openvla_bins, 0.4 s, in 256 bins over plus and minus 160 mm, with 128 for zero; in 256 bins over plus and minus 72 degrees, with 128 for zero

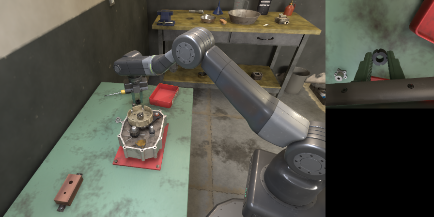R -130 -41 1017, 2 77 63, 98 -12 13, 26. Camera 676, -1 -77 -64

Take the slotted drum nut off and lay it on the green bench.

128 149 152 128 139 136 0
